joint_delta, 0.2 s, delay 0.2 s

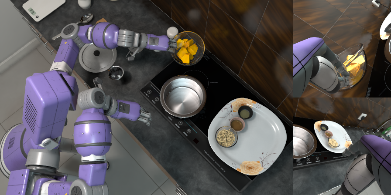R joints 157 10 -77 97 -88 103 -92, 414 75 412, 0 0 -100, 100 0 0, 96, tips 15 -12 123, 21 106 124, 4 106 125, -13 107 122. L joints 20 78 26 115 53 -48 13, 545 445 264, 52 26 -81, -85 21 -48, 0, tips 15 -39 123, 21 -53 125, 4 -52 125, -13 -56 122. Torso joints 393. Camera 578 -305 1534, -10 37 -92, 100 6 -8

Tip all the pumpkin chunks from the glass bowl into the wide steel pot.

R500501500502500500501500 L493574462560451509475501t502470485i498521490m501508495r501507497
